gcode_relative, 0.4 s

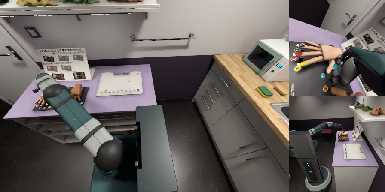R 639 -538 93, 6 3 -100, 66 -75 2, 9, tips 17 29 106, 18 62 108, 6 44 69. Base. Head -94 52. Camera -65 97 781, -4 -62 -78, -100 7 0

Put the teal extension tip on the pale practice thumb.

G91 G1 X0.5 Y1.1 Z-15.5 A0.0 B0.0 C0.0 S7.8
